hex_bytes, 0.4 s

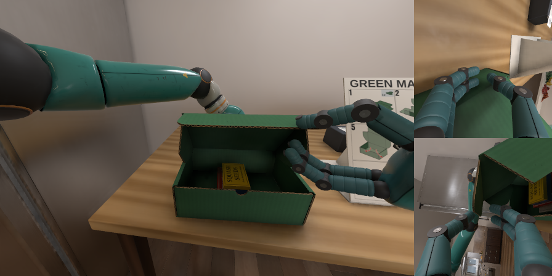R 133 80 187, -80 -8 60, 2 99 16, 27, tips 0 -23 145, 12 19 147, -12 22 147. L 129 197 384, 65 76 0, 75 -63 -21, 12, tips 0 15 146, 12 -14 146, -12 -14 146. Base. Head 8 23. Camera 271, 0 39 92, 100 0 0

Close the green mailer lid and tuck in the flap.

6DD76D737800800800A218007B880280087A800800864801800800800800800800E6F800800800800800800800800800800800800800800
